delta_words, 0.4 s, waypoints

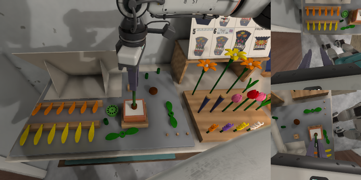R -5 331 307, 0 100 0, -24 0 -97, 11. L -376 230 58, 0 100 0, 98 0 20, 38. Base. Head -22 49. Camera 1333, 0 76 65, 100 0 0

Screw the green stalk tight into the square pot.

R right 0 cw 10 close 11 L right 0 tipaway 0 B500500500 E500500
